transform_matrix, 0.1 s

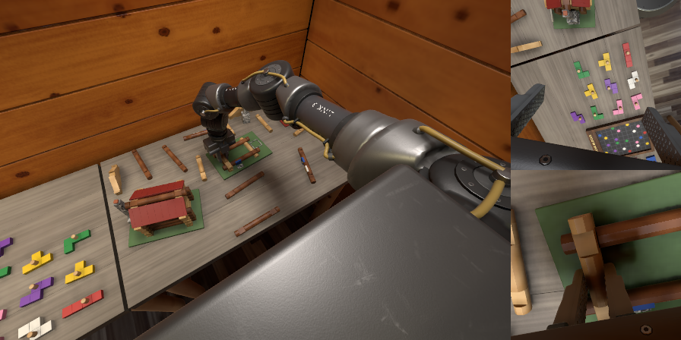R 632 -206 834, 0 0 -100, 6 -100 0, 20. L 509 299 1264, 0 0 -100, -85 53 0, 110. Base. Camera 111 -38 1501, 49 -31 -82, -53 -85 0
right matrix: 0.998 0.055 -0.002 0.632 0.055 -0.998 0.003 -0.206 -0.002 -0.003 -1.000 0.834; gripper: 0.020
left matrix: -0.532 -0.847 0.000 0.509 -0.847 0.532 -0.002 0.299 0.002 -0.001 -1.000 1.264; gripper: 0.110
base: 0.000 0.000 0.000

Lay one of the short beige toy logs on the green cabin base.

right matrix: 0.998 0.056 -0.002 0.632 0.056 -0.998 0.003 -0.206 -0.002 -0.003 -1.000 0.833; gripper: 0.036
